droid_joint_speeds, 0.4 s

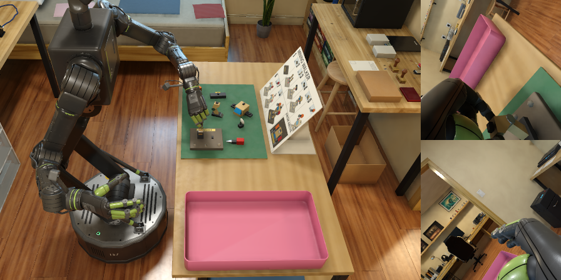R joints -31 11 81 114 115 -57 23, 219 -539 1097, 87 49 4, 49 -87 10, 96, tips 15 -12 123, 21 106 124, 4 106 125, -13 107 122, -28 104 102. L joints 49 25 -70 107 50 -52 -23, 430 -67 906, 38 -12 -92, 1 99 -12, 10, tips 15 -29 124, 15 -63 124, 6 -45 63, -10 -42 56, -22 -42 51. Torso joints 467. Base. Camera 383 -1183 1963, 6 69 -72, 100 -4 4

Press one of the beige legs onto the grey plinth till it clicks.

[0.00, 0.00, 0.00, 0.00, 0.00, 0.00, 0.00, 0.00, 0.000, 0.000, 0.000, 0.000, 0.000, 0.000, 0.000, 0.000, 0.000, 0.000, 0.000, 0.000, 0.000, 0.000, 0.000, -0.04, 0.00, -0.02, -0.04, -0.02, 0.05, -0.03, 1.00, 0.000, 0.000, 0.000, 0.000, 0.000, 0.000, 0.000, 0.000, 0.000, 0.000, 0.000, 0.000, 0.000, 0.000, 0.000, 0.000, 0.000, 0.000, 0.000]
